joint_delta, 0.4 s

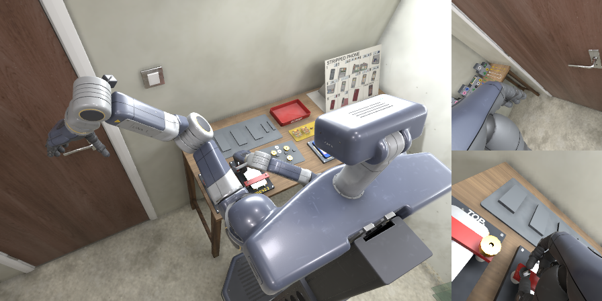R joints 7 22 -57 95 -12 -82 50, 461 8 893, 2 -1 -100, 100 1 2, 6, tips 18 32 106, 18 61 108, 6 44 67, -10 41 60, -22 40 54. L joints 10 107 44 73 -73 -107 -26, 423 528 1367, 0 0 -100, -59 -80 0, 96, tips 15 12 123, 21 -106 124, 4 -106 125, -13 -107 122, -28 -104 102. Torso joints 658. Base. Camera -95 392 1919, 53 -29 -80, -44 -90 4

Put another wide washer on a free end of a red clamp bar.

R500500500500500500500501t500498500i500502500m500501499r500500500l500500500 B500500500
